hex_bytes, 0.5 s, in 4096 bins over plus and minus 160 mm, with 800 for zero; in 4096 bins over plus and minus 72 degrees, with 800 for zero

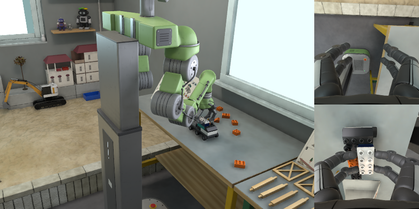R 266 716 1405, 0 100 0, -88 0 -47, 32, tips 18 -25 129, 18 23 128, -18 23 129, -18 -25 128. L -229 738 1843, 0 100 0, 86 0 50, 72, tips 18 44 147, 18 -44 146, -18 -43 147, -18 43 147. Base. Camera 798, 1 40 92, 100 -2 0

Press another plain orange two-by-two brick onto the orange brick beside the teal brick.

8007F76EA800800800AF88007EB81680082981C80082981C8007DB81C8008008008008008006E3800800800800800800800800800800800800800800800
